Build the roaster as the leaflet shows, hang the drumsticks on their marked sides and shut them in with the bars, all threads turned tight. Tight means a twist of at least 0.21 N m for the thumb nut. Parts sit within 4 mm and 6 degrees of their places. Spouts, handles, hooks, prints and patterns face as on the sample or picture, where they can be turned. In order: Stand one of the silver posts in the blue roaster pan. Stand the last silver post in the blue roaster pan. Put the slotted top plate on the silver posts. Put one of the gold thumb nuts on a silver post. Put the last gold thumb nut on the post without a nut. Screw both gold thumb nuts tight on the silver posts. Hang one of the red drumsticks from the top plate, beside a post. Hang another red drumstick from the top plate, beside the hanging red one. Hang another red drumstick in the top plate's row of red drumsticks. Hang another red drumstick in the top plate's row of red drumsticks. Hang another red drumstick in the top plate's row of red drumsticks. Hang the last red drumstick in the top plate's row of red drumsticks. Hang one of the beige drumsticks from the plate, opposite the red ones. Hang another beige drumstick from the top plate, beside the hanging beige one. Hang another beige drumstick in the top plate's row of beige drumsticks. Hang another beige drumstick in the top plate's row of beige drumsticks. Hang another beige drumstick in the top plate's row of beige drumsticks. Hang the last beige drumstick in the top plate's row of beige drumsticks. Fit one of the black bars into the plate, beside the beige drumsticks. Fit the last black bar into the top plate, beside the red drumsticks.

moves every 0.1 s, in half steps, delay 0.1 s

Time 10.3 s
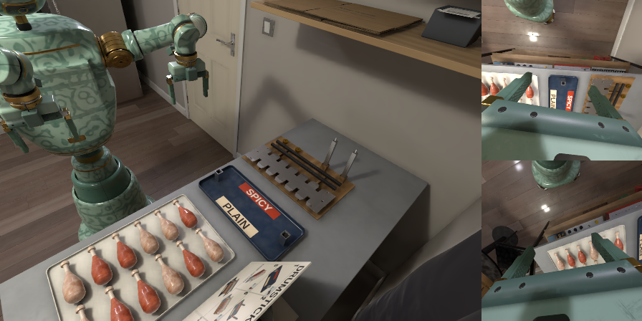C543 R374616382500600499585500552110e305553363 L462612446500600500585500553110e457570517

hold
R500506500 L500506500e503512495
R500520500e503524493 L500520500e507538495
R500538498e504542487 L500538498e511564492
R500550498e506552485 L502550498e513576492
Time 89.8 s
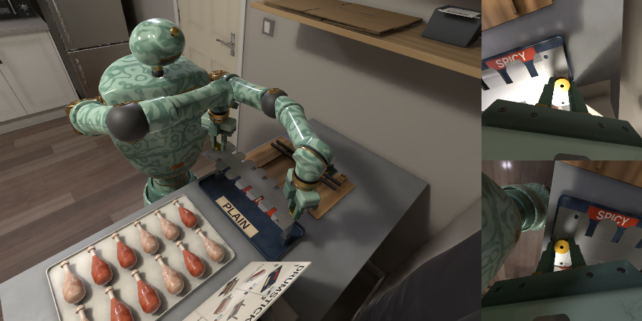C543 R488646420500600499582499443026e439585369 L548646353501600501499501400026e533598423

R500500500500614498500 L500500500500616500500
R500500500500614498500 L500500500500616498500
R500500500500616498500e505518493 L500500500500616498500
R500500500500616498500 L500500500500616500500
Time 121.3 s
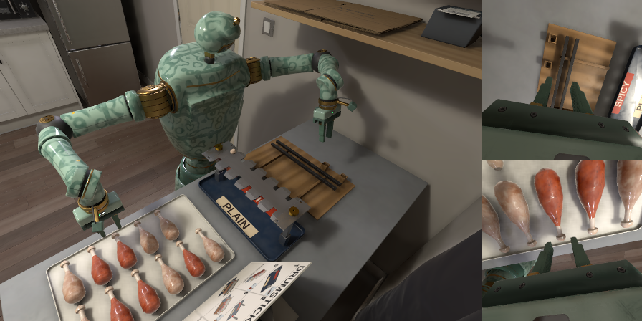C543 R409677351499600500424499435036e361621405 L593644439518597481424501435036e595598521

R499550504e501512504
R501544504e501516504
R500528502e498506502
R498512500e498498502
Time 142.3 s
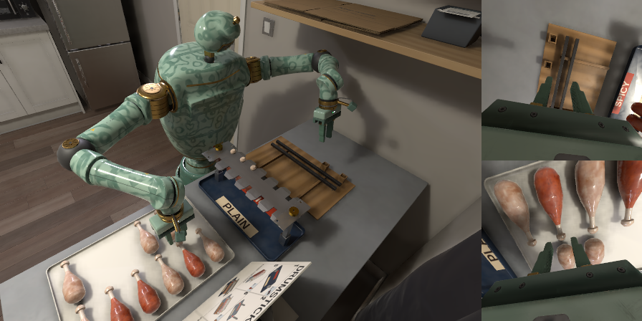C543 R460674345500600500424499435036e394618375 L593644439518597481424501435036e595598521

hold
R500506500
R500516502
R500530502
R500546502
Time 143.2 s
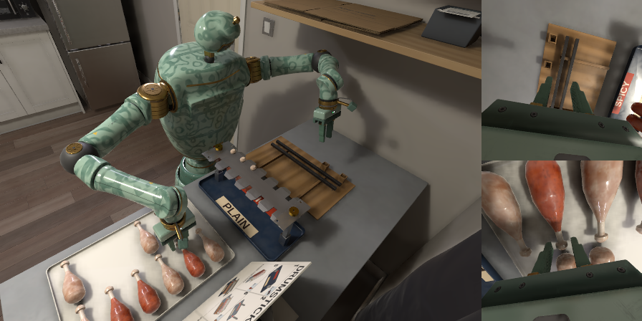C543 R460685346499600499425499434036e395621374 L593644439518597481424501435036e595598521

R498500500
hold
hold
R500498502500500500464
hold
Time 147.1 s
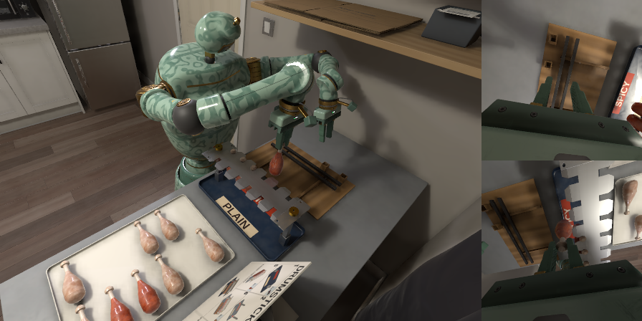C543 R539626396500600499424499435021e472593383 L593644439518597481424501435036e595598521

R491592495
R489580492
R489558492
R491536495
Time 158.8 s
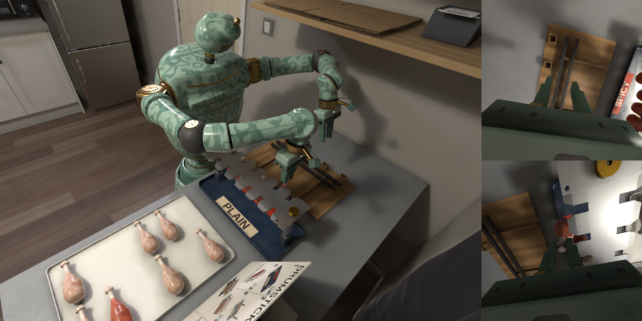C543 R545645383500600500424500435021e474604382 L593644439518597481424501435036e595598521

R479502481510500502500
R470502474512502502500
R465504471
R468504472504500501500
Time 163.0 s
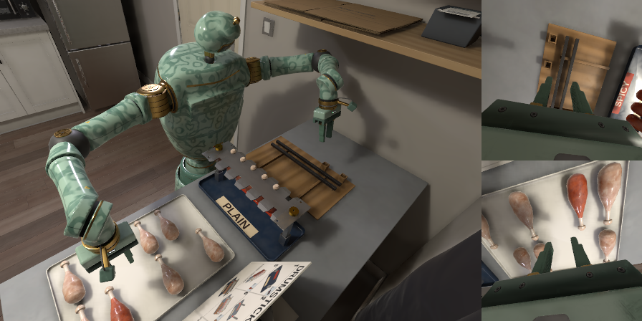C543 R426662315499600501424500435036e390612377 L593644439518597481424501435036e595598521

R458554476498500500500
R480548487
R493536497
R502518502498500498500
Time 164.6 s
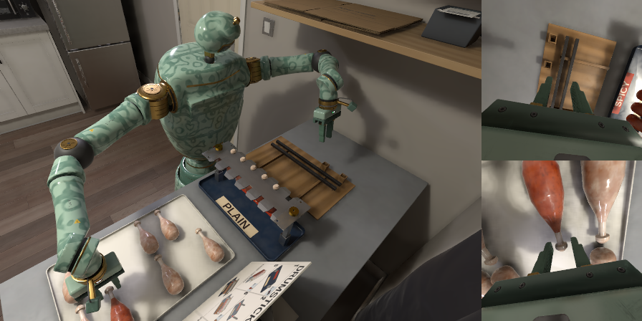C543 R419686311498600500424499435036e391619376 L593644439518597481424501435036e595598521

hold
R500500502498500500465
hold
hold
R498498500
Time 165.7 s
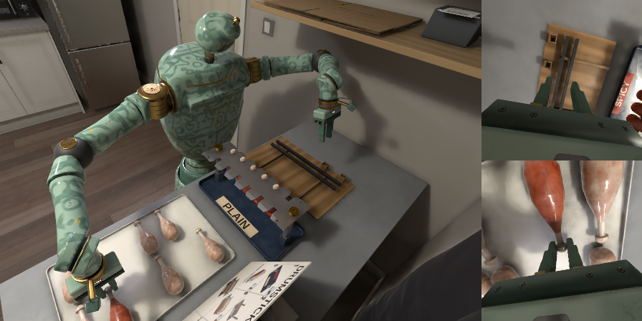C543 R419682310498600499424498435021e391618376 L593644439518597481424501435036e595598521

R512412486
R516396483
R517390481
R518390487
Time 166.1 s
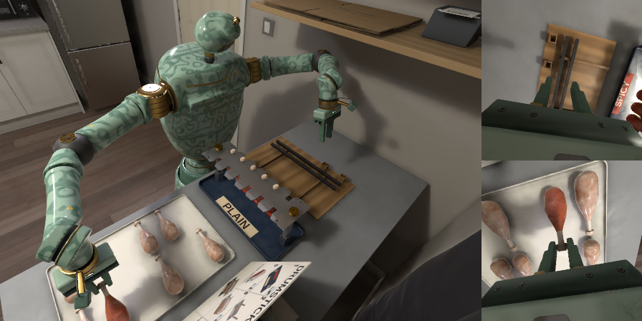C543 R422662307499600499424499435021e396612374 L593644439518597481424501435036e595598521

R520396499500500500500
R535412517
R552430535
R572446550
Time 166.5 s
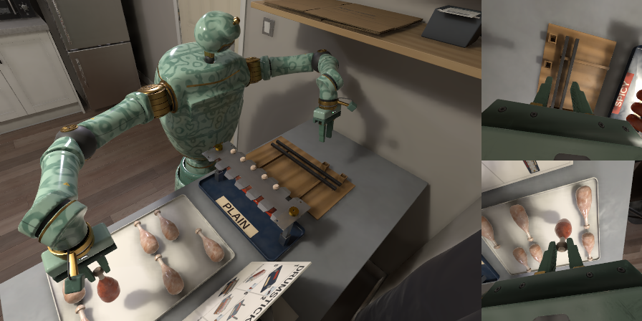C543 R430643309499600499424498435021e399604373 L593644439518597481424501435036e595598521

R584456558
R588460562
R588462562
R590460561
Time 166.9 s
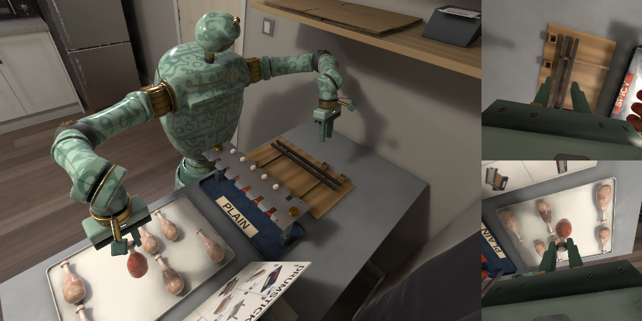C543 R450633323499600499424498435021e402601372 L593644439518597481424501435036e595598521

R590460561
R590462561
R590462561e548466497
R588460562
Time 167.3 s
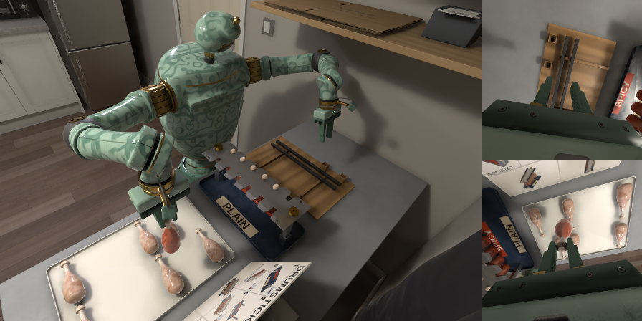C543 R468626333499600499424498435021e411596371 L593644439518597481424501435036e595597521

R588458562
R588460562
R588460560
R588460560
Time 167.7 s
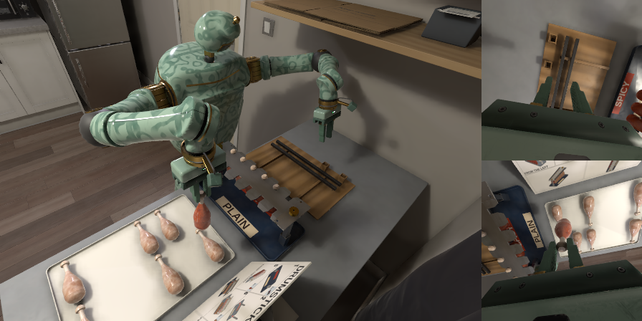C543 R487618346499600499424498435021e425589371 L593644439518597481424501435036e595597521

R588460562e573466515
R588468562500500498500e575472517
R590476561e578478521
R590486563e580486522
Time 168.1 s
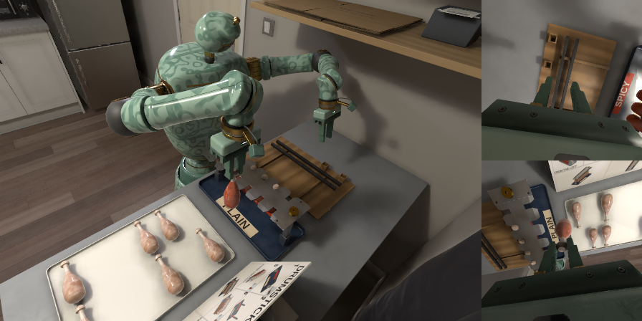C543 R506611359499600499424499436021e441583374 L593644439518597481424501435036e595598521

R593494565e585494526
R593500565
R592502563
R592500563
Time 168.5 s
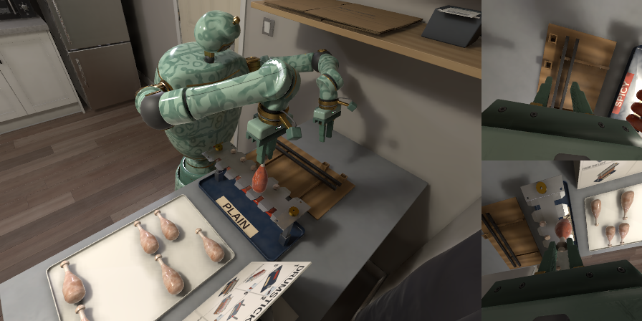C543 R526611372499600499424499436021e460582381 L593644439518597481424501435036e595597521

R592502563
R585512556
R573528542
R553556518
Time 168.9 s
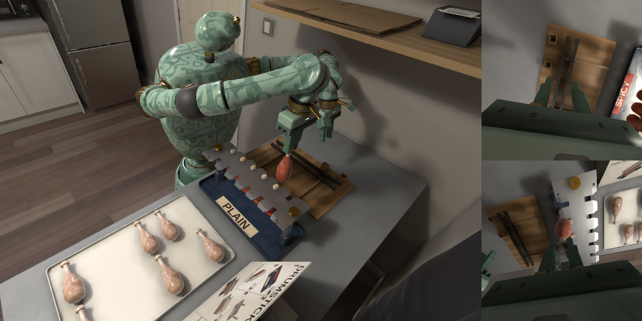C543 R546615384499600499424499435021e477583393 L593644439518597481424501435036e595597521

R538582496
R525594478
R520592469
R517582463
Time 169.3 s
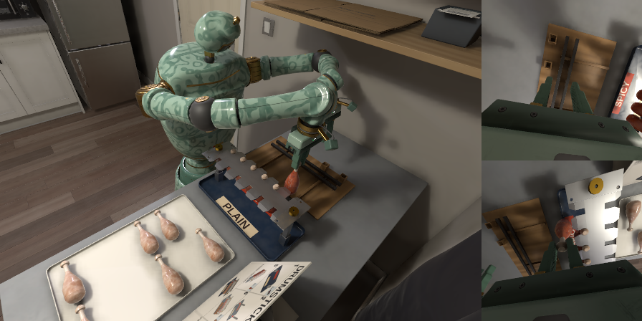C543 R552635379500600499424499435021e482594392 L593644439518597481424501435036e595597521

R512572462
R509552468
R505532479
R503514491
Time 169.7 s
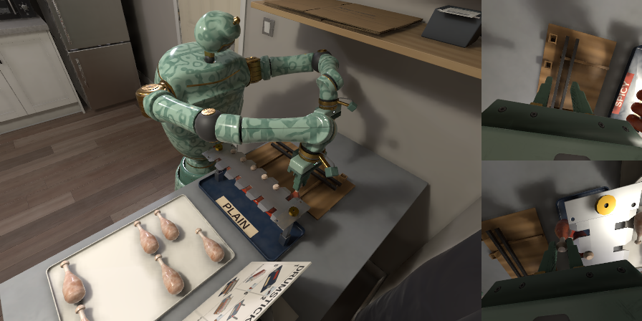C543 R554644374500600499424499435021e485601392 L593644439518597481424501435036e595597521

hold
hold
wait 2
R493498497502500500500
R486500490506500499500
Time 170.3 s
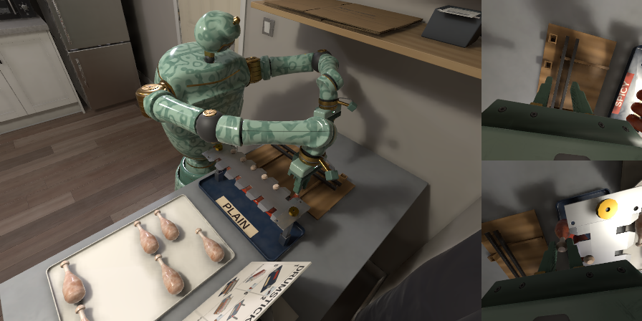C543 R554645373500600499424499435021e485601392 L593644439518597481424501435036e595597521

R477502481508500499500e480514477
R470504474510500497500e473516468
R465506471508500499500
R468504472504500499500
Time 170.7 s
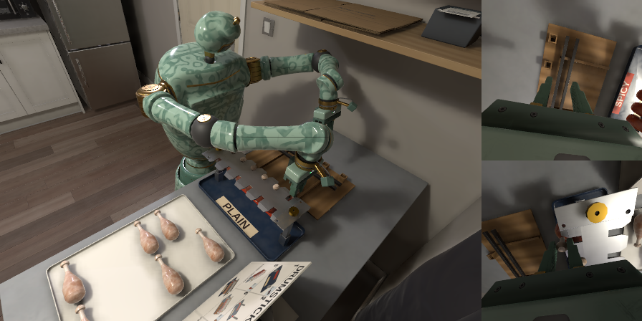C543 R549646369501600505424504435021e479604387 L593644439518597481424501435036e595597521

R477504483
R487502492
R493500497
hold
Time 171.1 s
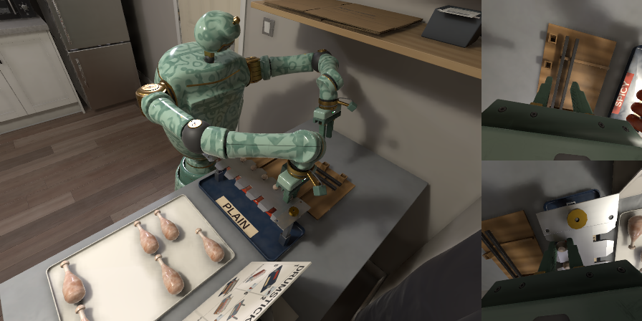C543 R545647365501600506424505435021e476605384 L593644439518597481424501435036e595597521

hold
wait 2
R500500502500500500515
hold
R498500500
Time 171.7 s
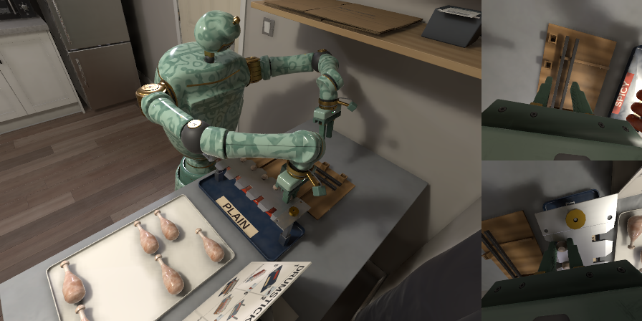C543 R545647365501600506424505435036e476604384 L593644439518597481424501435036e595597521

hold
R498494498
R498484498
R490470501
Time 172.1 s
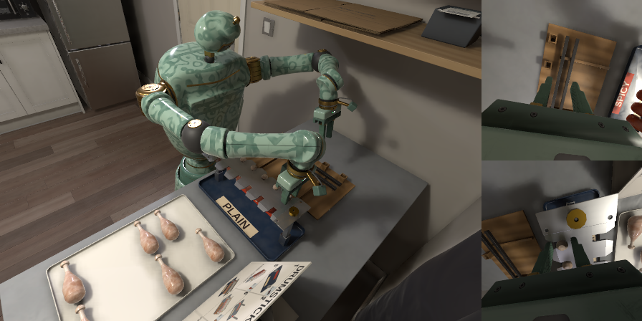C543 R545646365501600506424505435036e476604384 L593644439518597481424501435036e595597521

R474456502
R450460501
R422476504500500502500
R402490505503500504500
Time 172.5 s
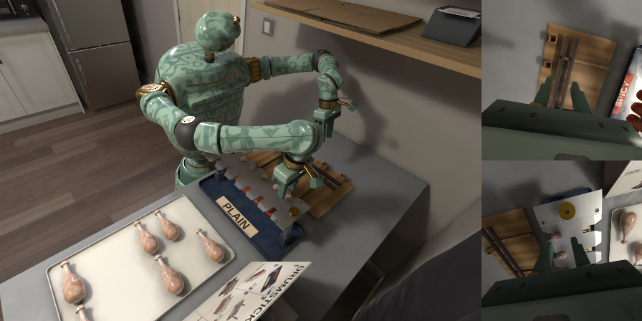C543 R535639366501600505424504435036e466600378 L593644439518597481424501435036e595597521

R390496506
R386500507503500506500
R386500509503500506500
R388504509505500505500
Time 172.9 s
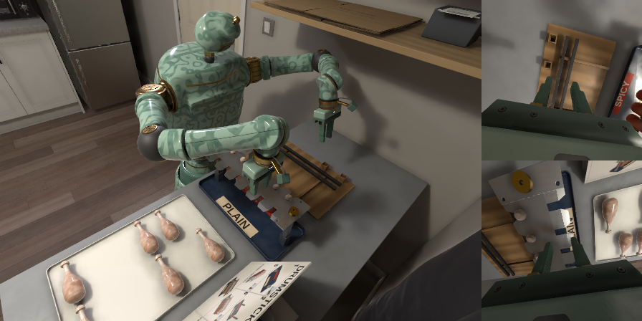C543 R515639367499600506424503435036e443602369 L593644439518597481424501435036e595597521

R390510506
R390520506503500506500
R392530508503500506500
R396538507503500506500
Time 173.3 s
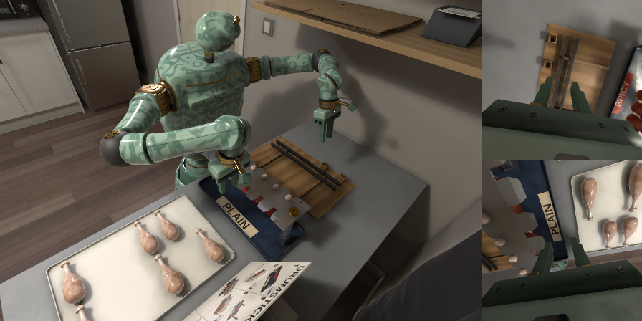C543 R489643369496600508424503436036e421606367 L593644439518597481424501435036e595597521

R396542505
R394542506503500504500
R394542508503500506500
R396542507503500506500
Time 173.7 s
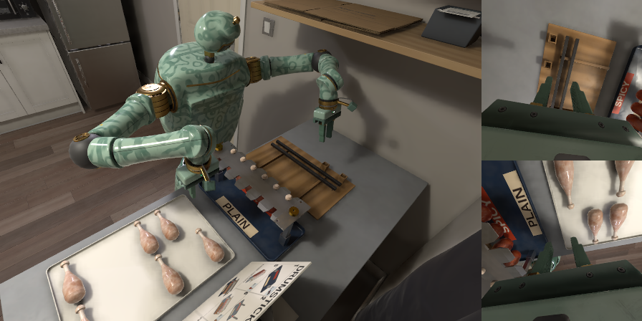C543 R470651370494599510424502436036e400611372 L593644439518597481424501435036e595597521

R398540505503500504500
R398542505503500504500
R400544507503500506500
R416550506
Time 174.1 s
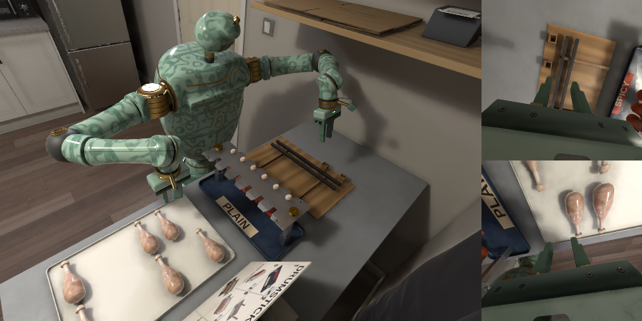C543 R448660372492599512424501436036e381613383 L593644439518597481424501435036e595597521

R442558505501500504500
R466556503501500504500
R486544500
R496528501
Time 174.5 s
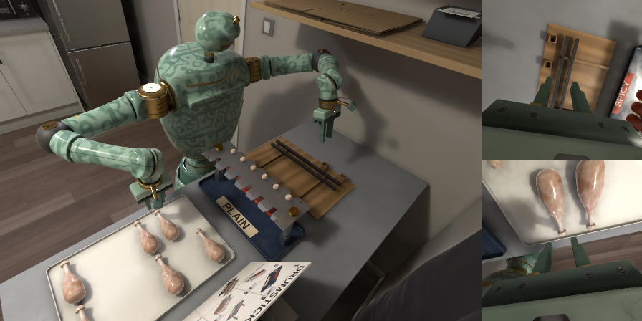C543 R437672373489599513424500436036e375614388 L593644439518597481424501435036e595597521

hold
R500502500500500500500
R500498500
hold
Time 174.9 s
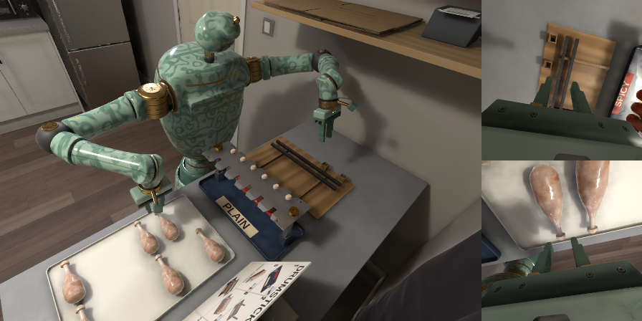C543 R437674373489599513424500436036e375615388 L593644439518597481424501435036e595597521

R500504502
R499516504
R497532507
R495548509500498500500
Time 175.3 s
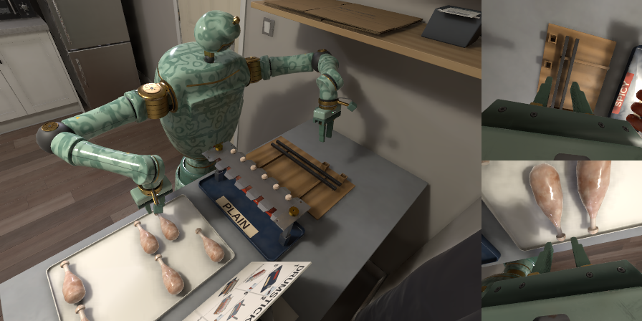C543 R437676373489599513424500435036e375615388 L593644439518597481424501435036e595597521

R495548509
R497536507
R498518502500500500500
R498506502
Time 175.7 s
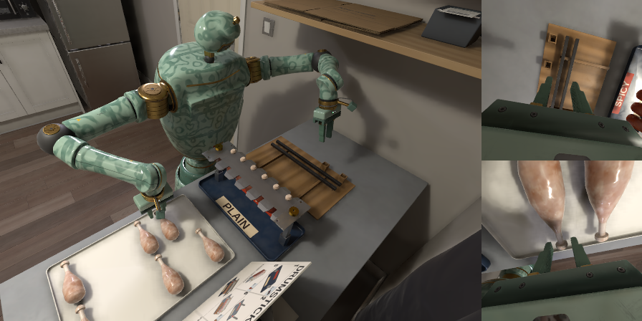C543 R436685375488598513424499435036e375616388 L593644439518597481424501435036e595597521

hold
hold
hold
R500500500500500500464
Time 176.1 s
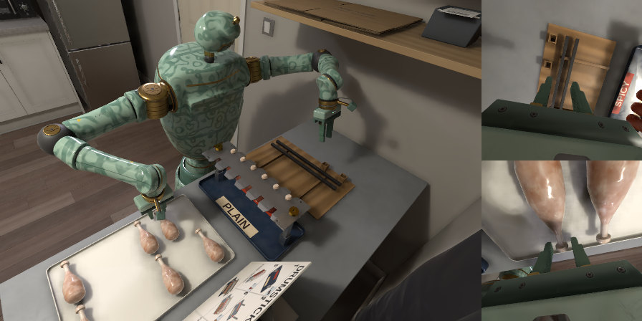C543 R436686375488598513424499435036e375616388 L593644439518597481424501435036e595597521

hold
hold
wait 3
R501488496498500498507
R507472491495500497500
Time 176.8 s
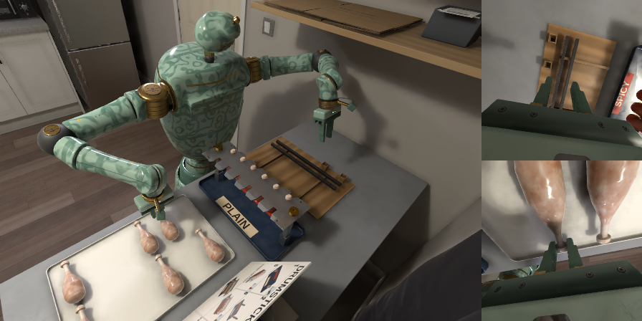C543 R436686375488598513424500435020e375616388 L593644439518597481424501435036e595597521

R516446483493500495500
R523422476491500491500
R529412467488500490500
R534410458488500490500
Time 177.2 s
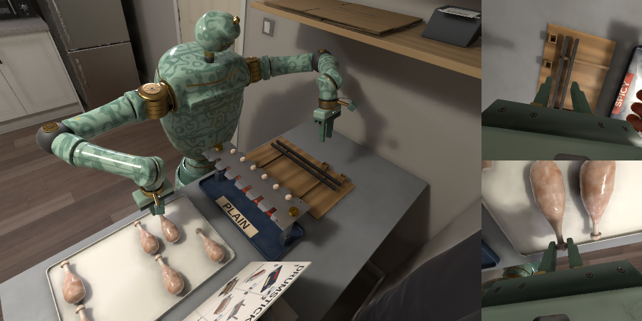C543 R440673370493600507424500435021e375614388 L593644439518597481424501435036e595597521

R534408458491500491500
R533408467491502493500
R531416489
R532428513498500498500
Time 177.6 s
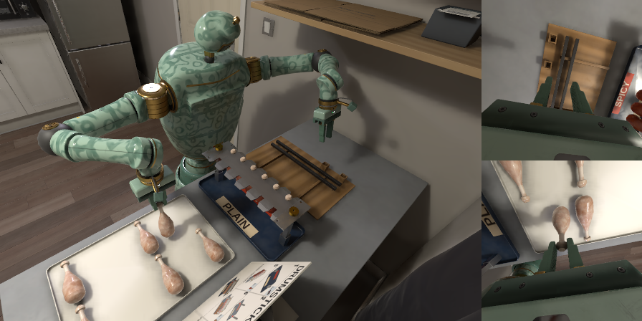C543 R447653362499600500424499436021e381612383 L593644439518597481424501435036e595597521

R541452542
R552476567
R560490580e550488470
R563496586e562488468
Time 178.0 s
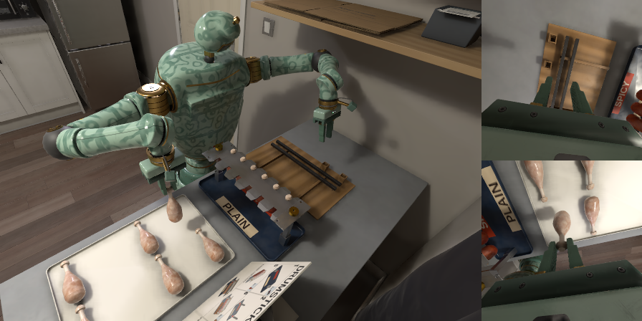C543 R457645372499600499424499435021e390610377 L593644439518597481424501435036e595597521

R564496588e572498465
R563498586e584504465
R562502578e591502470
R557502568
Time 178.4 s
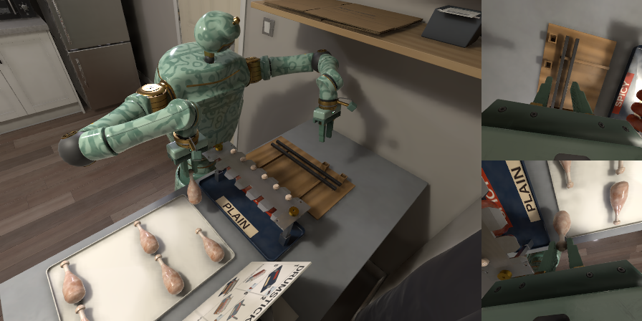C543 R471644390499600499424499435021e407610370 L593644439518597481424501435036e595597521

R542504550
R527504530
R512502512
hold
